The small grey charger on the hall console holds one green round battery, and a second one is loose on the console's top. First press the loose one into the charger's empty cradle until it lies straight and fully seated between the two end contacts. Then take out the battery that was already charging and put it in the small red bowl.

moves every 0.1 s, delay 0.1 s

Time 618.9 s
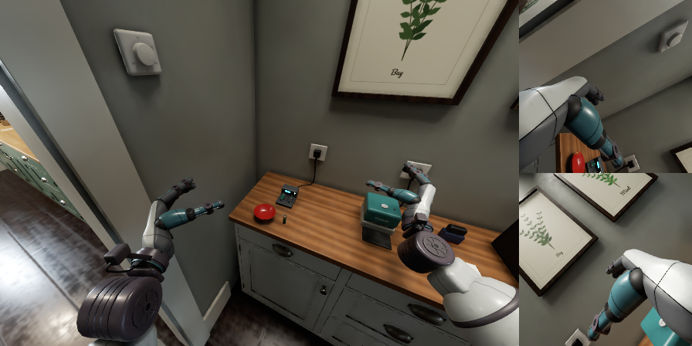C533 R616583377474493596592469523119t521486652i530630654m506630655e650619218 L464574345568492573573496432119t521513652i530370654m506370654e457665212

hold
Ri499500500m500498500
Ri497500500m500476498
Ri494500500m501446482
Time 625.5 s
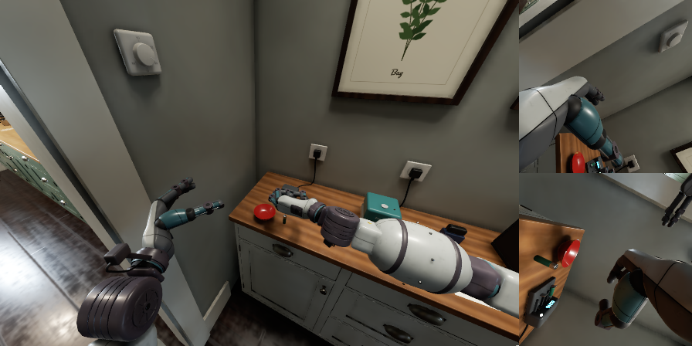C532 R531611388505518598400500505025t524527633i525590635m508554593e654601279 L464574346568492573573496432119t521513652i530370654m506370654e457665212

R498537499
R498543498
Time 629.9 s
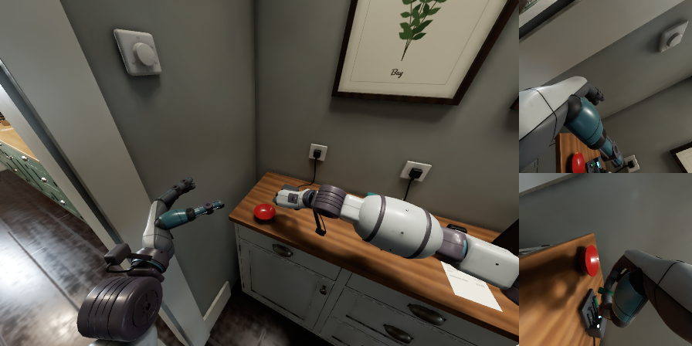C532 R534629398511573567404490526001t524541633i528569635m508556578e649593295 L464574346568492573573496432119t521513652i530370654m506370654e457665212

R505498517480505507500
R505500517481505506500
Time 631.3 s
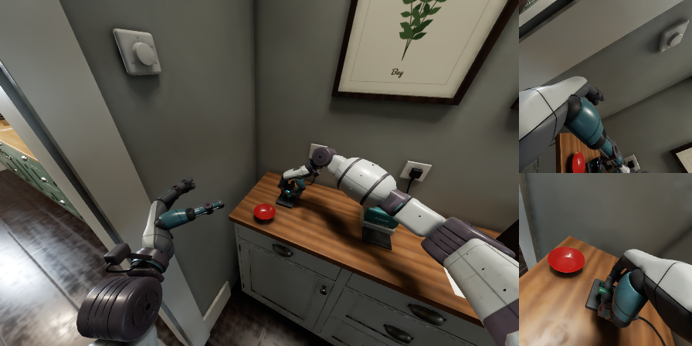C533 R540639417491599486415500553001t524541633i528569635m508556578e627597318 L464574345568492573573496432119t521513652i530370654m506370654e457665212

hold
hold
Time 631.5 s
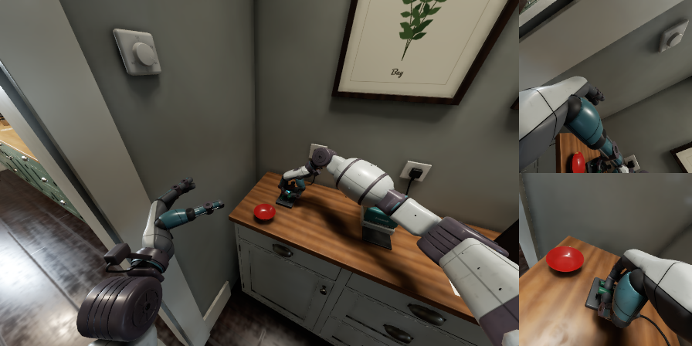C533 R540639418491598484415501553001t524541633i528569635m508556578e626597319 L464574345568492573573496432119t521513652i530370654m506370654e457665212

hold
R501505500502500499500
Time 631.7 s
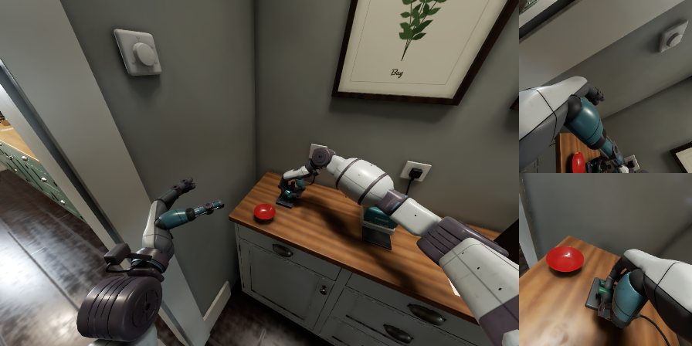C532 R541639418491598485415501553001t524541633i528569635m508556578e626597319 L464574346568492573573496432119t521513652i530370654m506370654e457665212

R501509501502499499500
R501511501
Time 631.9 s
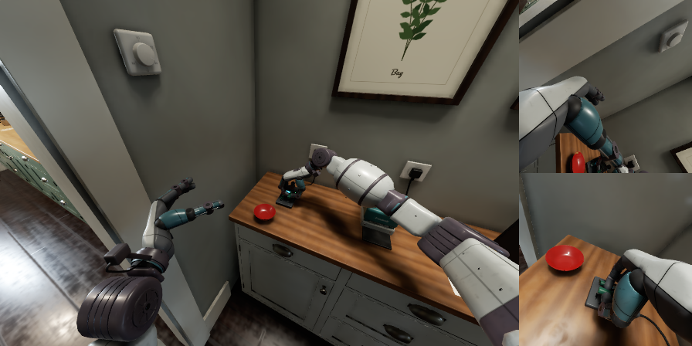C533 R541641418492599486415501553001t524541633i528569635m508556578e626597318 L464574346568492573573496432119t521513652i530370654m506370654e457665212

R500509501501499500500
R500508500
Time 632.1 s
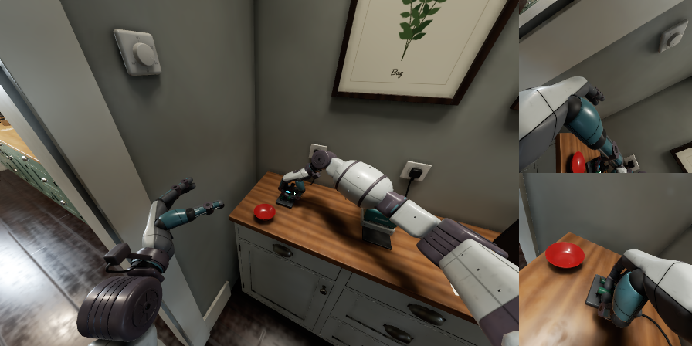C533 R541643418492599487415501552001t524541633i528569635m508556578e626598318 L464574345568492573573496432119t521513652i530370654m506370654e457665212

R500507500
R501506501
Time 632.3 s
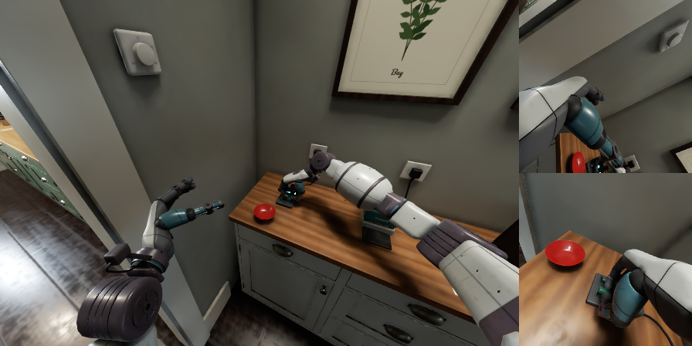C533 R541644418492599487415500552001t524541633i528569635m508556578e626599318 L464574346568492573573496432119t521513652i530370654m506370654e457665212

R501506501
hold
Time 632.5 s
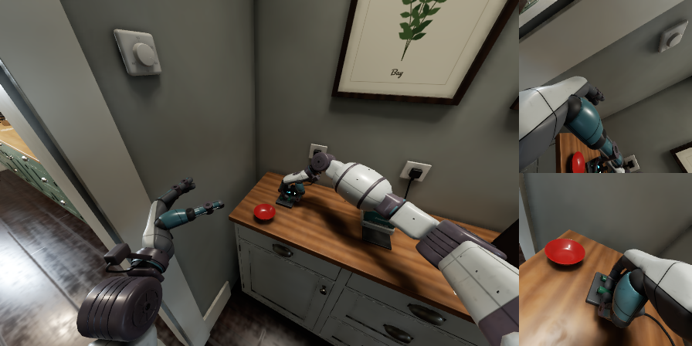C532 R541645418492599487415500552001t524541632i528569635m508556578e626599318 L464574346568492573573496432119t521513652i530370654m506370654e457665212

R500502500
R500502500
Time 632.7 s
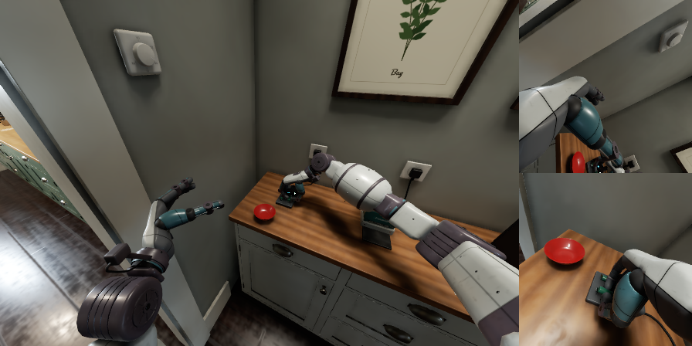C532 R541646418492599487415500552001t524541632i528569635m508556578e626599318 L464574346568492573573496432119t521513652i530370654m506370654e457665212

hold
hold
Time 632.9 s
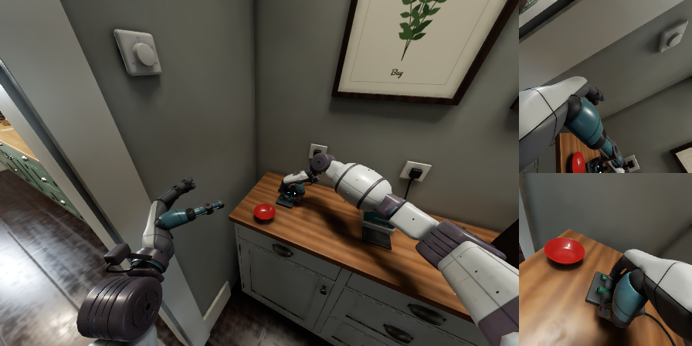C532 R541646419492599487415500552001t524541632i528569635m508556578e626599318 L464574346568492573573496432119t521513652i530370654m506370654e457665212

R500501500t501503500i500497499
R500500500t500501500i499500500
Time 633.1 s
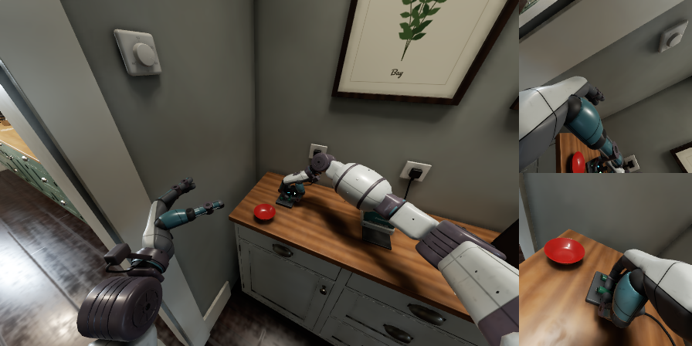C532 R541646419492599487415500552001t524541633i528569635m508556578e626599318 L464574346568492573573496432119t521513652i530370654m506370654e457665212

Rt500499500i500501500
R499499500
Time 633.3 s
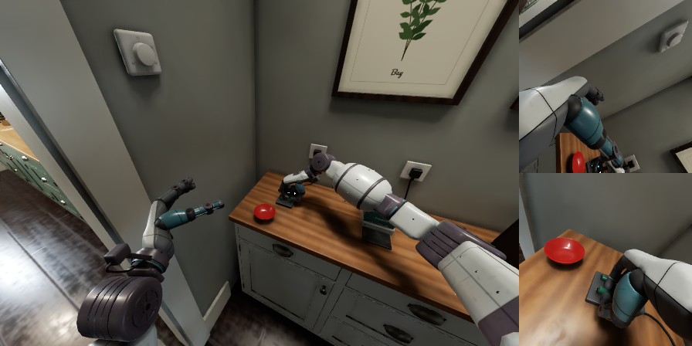C533 R541645419492599487415500552002t524540633i527569635m508556578e626599318 L464574346568492573573496432119t521513652i530370654m506370654e457665212

R500497500502500499500t500499500i500501500
R500495501504500497500t500499500i500502500
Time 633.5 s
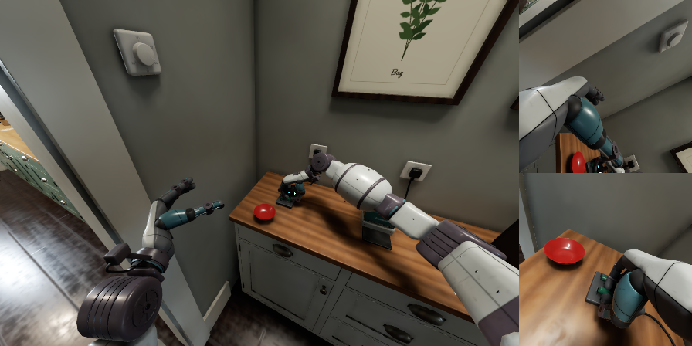C533 R541645418493599488415500552003t524540633i528570635m508556578e626599318 L464574345568492573573496432119t521513652i530370654m506370654e457665212

R501492502506499496500t501496500i500504500
R501490503508499496500t500497500i499506500m500499505
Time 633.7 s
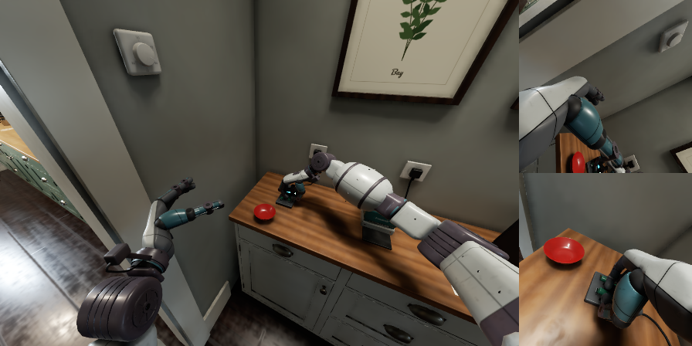C533 R541644419495600492414501552005t524539633i528572635m508556578e627598318 L464574345568492573573496432119t521513652i530370654m506370654e457665212

R501491503508499496500t500499500i499505500m500498509
R500494502506499497500t500502500m500499511
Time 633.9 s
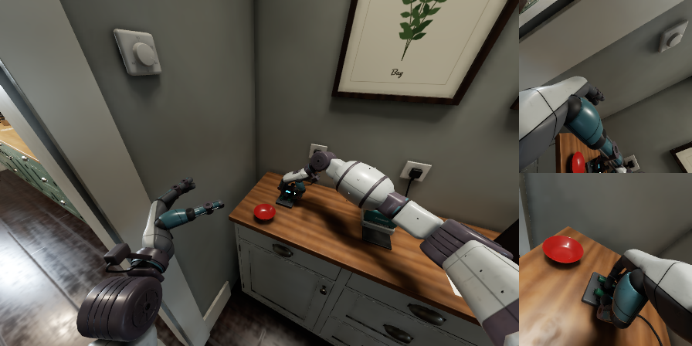C533 R542642420498600497414500551008t524537633i527576635m508554583e628597317 L464574346568492573573496432119t521513652i530370654m506370654e457665212

R500496501
Ri500501500m500501505
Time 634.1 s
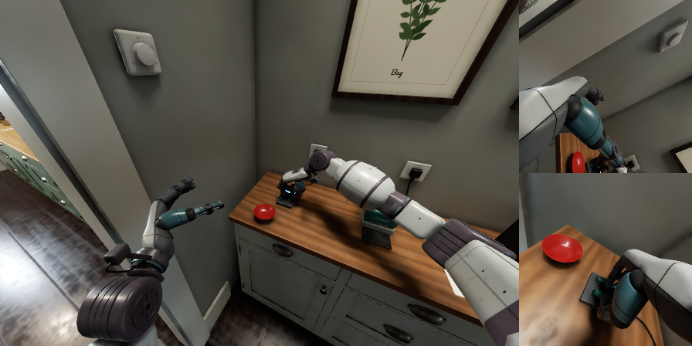C532 R542641420500600500414500551007t524538633i527577635m508554589e628597317 L464574346568492573573496432119t521513652i530370654m506370654e457665212

Rm500500503
hold
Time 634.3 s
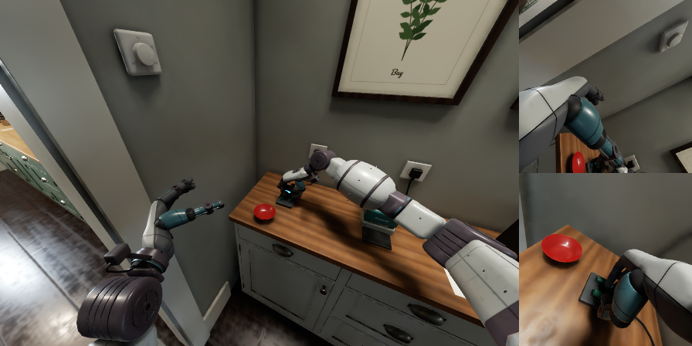C533 R542641420500600500414500551007t524539633i527577635m508554591e628597317 L464574345568492573573496432119t521513652i530370654m506370654e457665212

hold
Rt500503500i500496500m500500501
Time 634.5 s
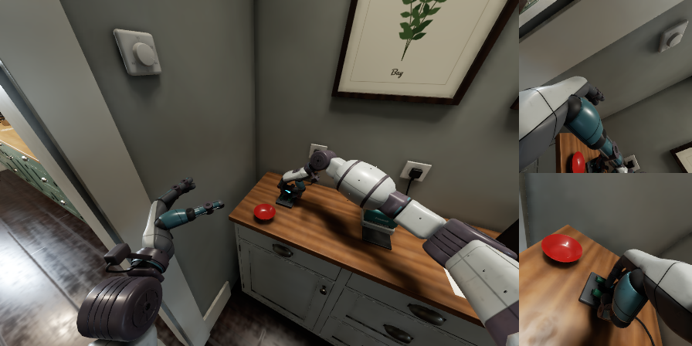C533 R542641420500600500414500551006t524539633i527577635m508554592e628597317 L464574346568492573573496432119t521513652i530370654m506370654e457665212

Rt500505500i500495500
hold
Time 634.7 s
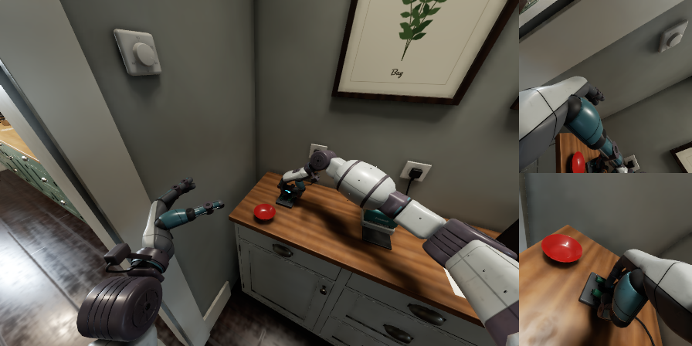C533 R542641420500600500414500551003t524541633i527574635m508554593e628597317 L464574346568492573573496432119t521513652i530370654m506370654e457665212

Rt500503500i501495500
Rt500502500i501495500
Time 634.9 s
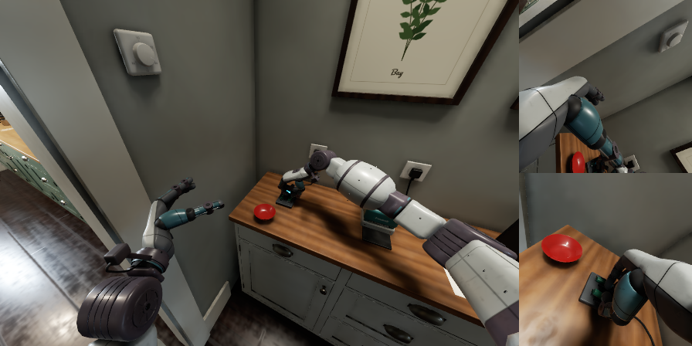C533 R542641420500600500414500551000t524543633i527573635m508554593e628597317 L464574346568492573573496432119t521513652i530370654m506370654e457665212

Rt500502500i501495500
Rt500503500i501495500
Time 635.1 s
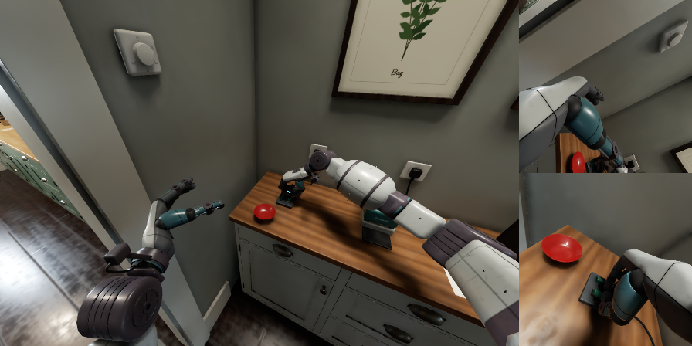C533 R542641420500600500414500551000t524545633i528569636m508554593e628597317 L464574346568492573573496432119t521513652i530370654m506370654e457665212

Rt500504500i500496500
R500501500t500504500
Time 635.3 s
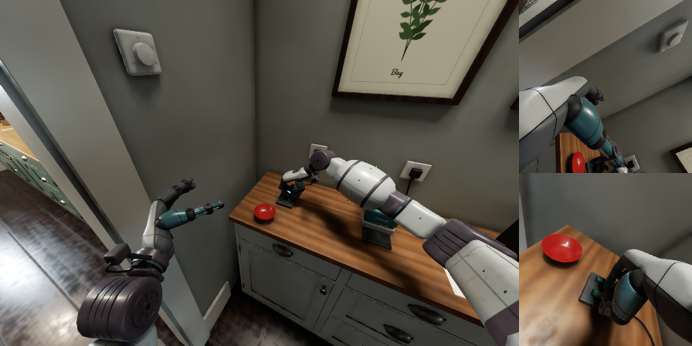C533 R542641420500600500414500551000t524547633i528566636m508554593e628597317 L464574346568492573573496432119t521513652i530370654m506370654e457665212

R500502500t500504500
R500503500t500504500
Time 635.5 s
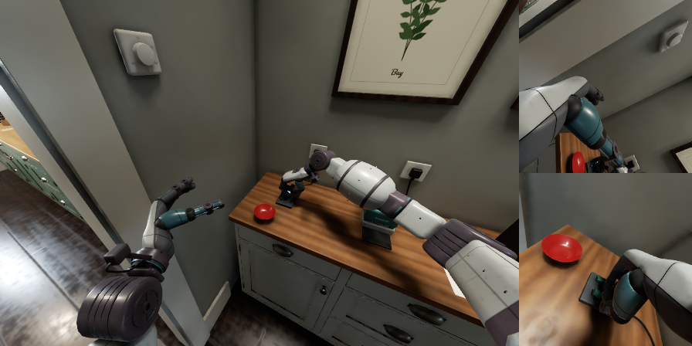C533 R542641420500600500414500551000t524548633i528566636m508554593e628597317 L464574346568492573573496432119t521513652i530370654m506370654e457665212

R500505500t500501499i500497499m500500498
R500507500t500501499m500500496
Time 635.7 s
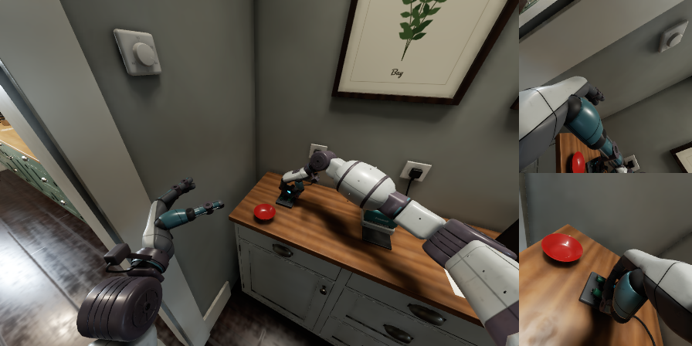C533 R542642420500600500414500551000t524549634i528566636m509554593e628597317 L464574346568492573573496432119t521513652i530370654m506370654e457665212

R500508500
R500508500m500500496
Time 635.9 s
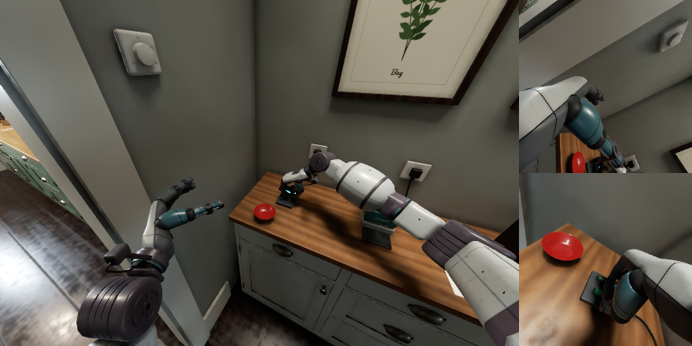C533 R542643420500600500414500551000t524548633i528565636m509554590e628598317 L464574346568492573573496432119t521513652i530370654m506370654e457665212

R500510500t501506497i501494496
R500510500t502515492i503486490m500500497
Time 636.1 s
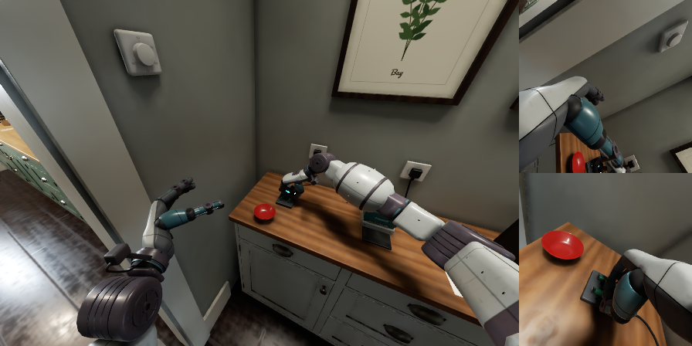C532 R542645421499600500414500551000t524549632i528565636m509554587e628598317 L464574346568492573573496432119t521513652i530370654m506370654e457665212

R500511500t502513493i503486491m500500497
R500510500t501509496i502489494
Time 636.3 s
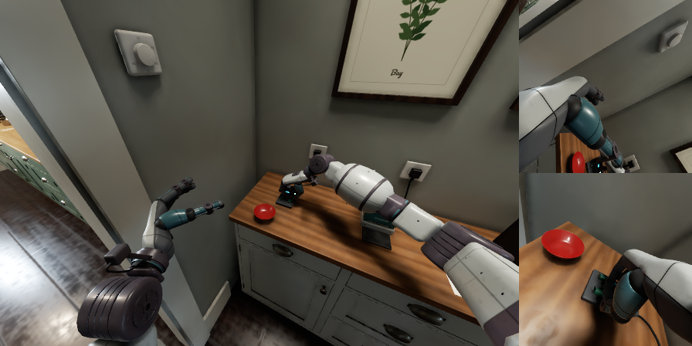C532 R542645421499600500414499551000t524550631i528564634m509554586e628599317 L464574346568492573573496432119t521513652i530370654m506370654e457665212

R500511500500500499500t501507497i501492496
Rt501505499i500494497m500500501
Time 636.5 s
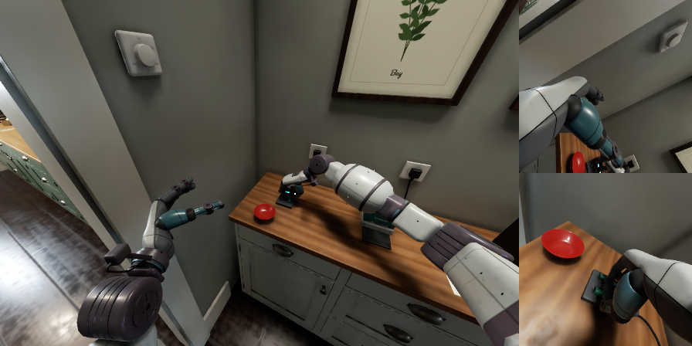C532 R542645421500600500414500551000t524550631i530564634m509554585e628599317 L464574346568492573573496432119t521513652i530370654m506370654e457665212

Rt500502500i499496499
Rt501502501i500498500m500500503
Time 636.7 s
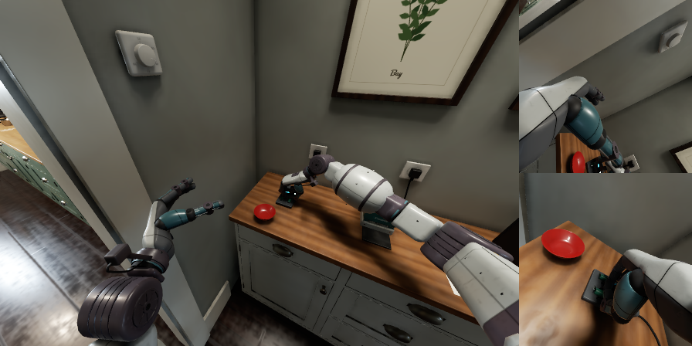C532 R542645421500600500414500551000t524550631i528564634m509554585e628599317 L464574346568492573573496432119t521513652i530370654m506370654e457665212

Ri501497499
Rm500500502
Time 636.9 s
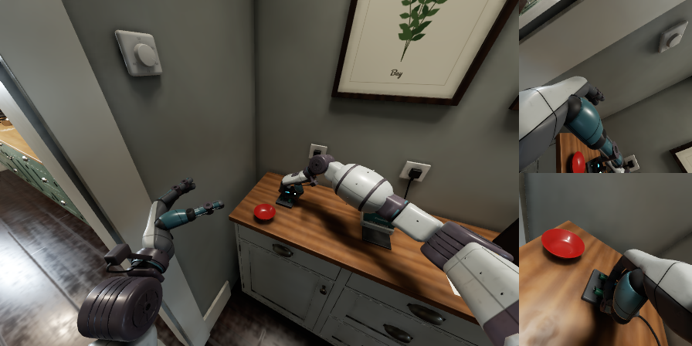C532 R542645421500600500414500551000t524550631i528565634m509554587e628599317 L464574346568492573573496432119t521513652i530370654m506370654e457665212

R501510500
R501505500t501498502i499500500m500500502
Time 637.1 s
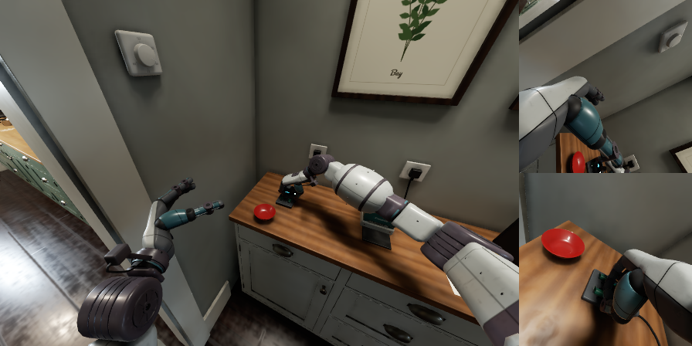C532 R542645421500600500414500551000t524550631i529565634m509554588e628599317 L464574346568492573573496432119t521513652i530370654m506370654e457665212

R500499500t500492503i498508501m500500503e502496501
R496491500t500487503i498514501e501493504
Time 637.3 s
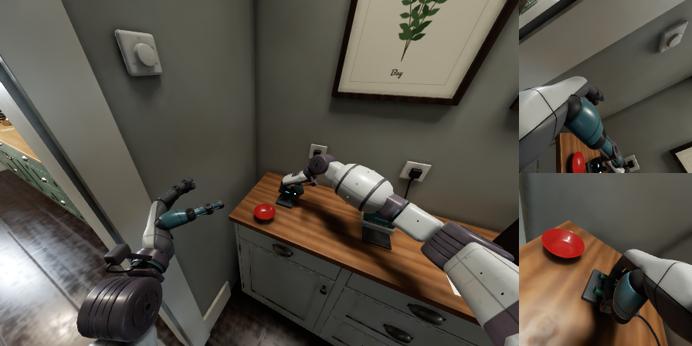C532 R542645420500600500414500551000t524548631i528567635m509554589e628598317 L464574345568492573573496432119t521513652i530370654m506370654e457665212

R491486499499501499500t500487503m500500503
R482487498498502497500t500492501
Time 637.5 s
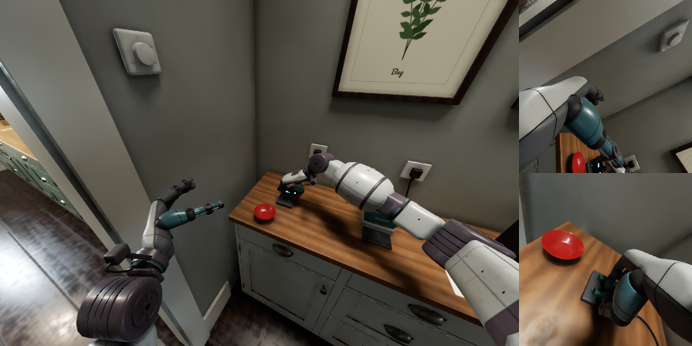C533 R540642420501600499414501551006t524539634i526577635m509554591e628597317 L464574345568492573573496432119t521513652i530370654m506370654e456665212

R476493497497502495500t500498500
R476499497497502495500
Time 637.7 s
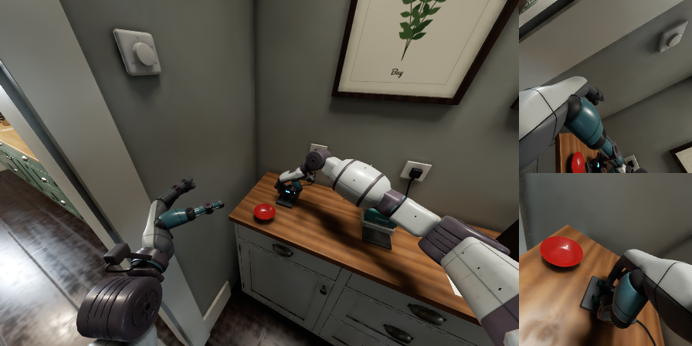C532 R536641420504600497415505552010t524536634i526579636m509554592e625596321 L464574346568492573573496432119t521513652i530370654m506370654e457665212

R482501498498502496500
R491501499
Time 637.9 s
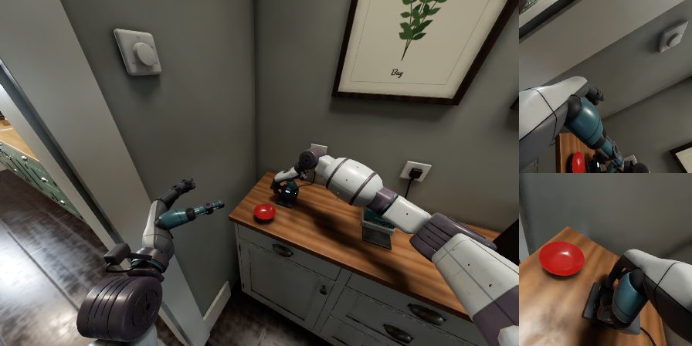C533 R532641419507600496416508554010t524537634i526579636m509554592e622597322 L465574345568492573573496432119t521513652i530370654m506370654e457665212

hold
R500500500
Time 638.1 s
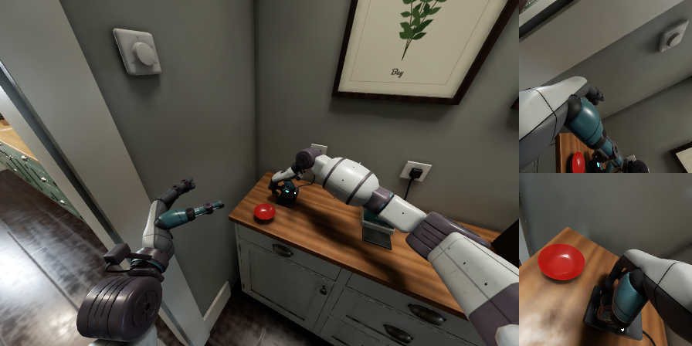C533 R531641419508600495416509554009t524537634i526579636m509554592e621597323 L464574345568492573573496432119t521513652i530370654m506370654e457665212

R500500500
hold
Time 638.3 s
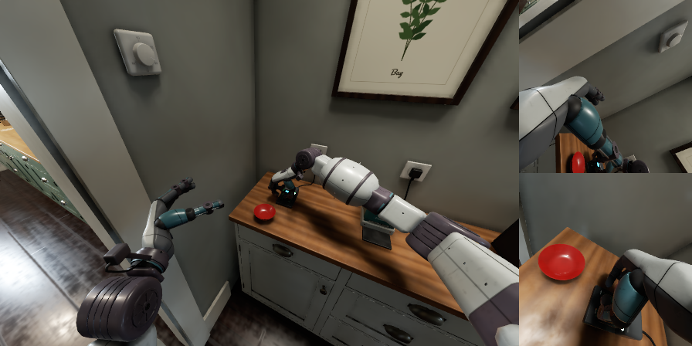C532 R531641419507600496416509554009t524537634i526579636m509554592e621597323 L464574345568492573573496432119t521513652i530370654m506370654e457665212

hold
hold
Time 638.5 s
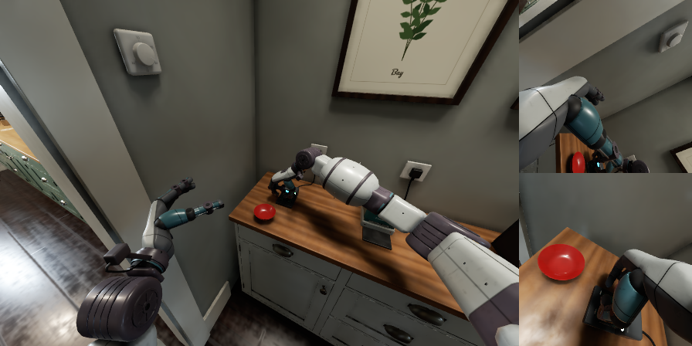C533 R531641419507600495416509554009t524537634i526579636m509554592e621597323 L464574345568492573573496432119t521513652i530370654m506370654e457665212

R501501500
hold
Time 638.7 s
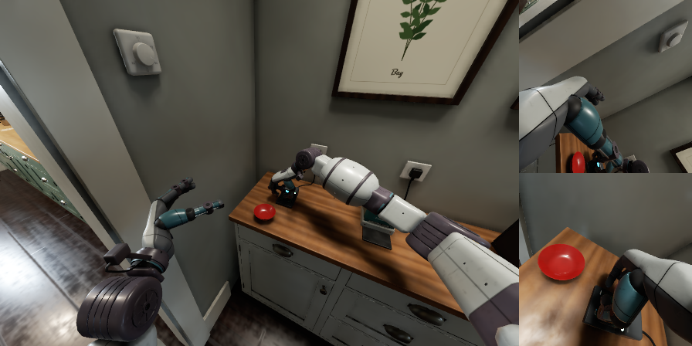C532 R531641419507600496416509554009t524537634i526579636m509554592e621597323 L464574345568492573573496432119t521513652i530370654m506370654e457665212

hold
hold
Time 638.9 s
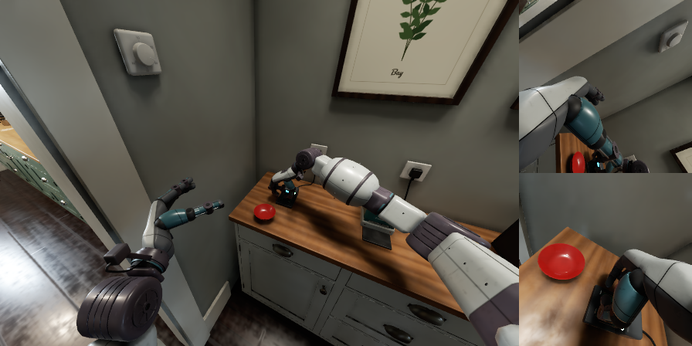C533 R531641419507600495416509554009t524537634i526579636m509554592e621597323 L464574345568492573573496432119t521513652i530370654m506370654e457665212

R499505501
R498509501500501500500
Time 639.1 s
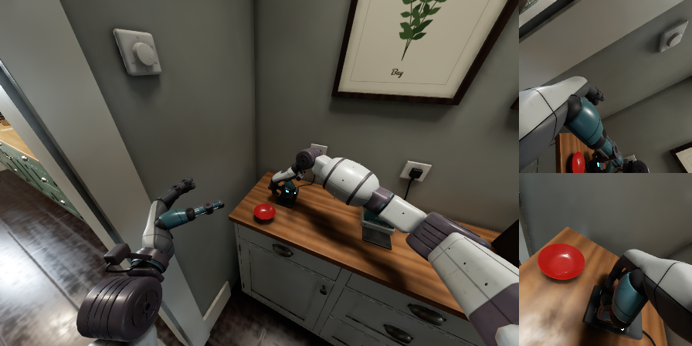C533 R531641419507600496416509554009t524537634i526579636m509554592e621597323 L464574345568492573573496432119t521513652i530370654m506370654e457665212

R498512501
R500511501500501500500
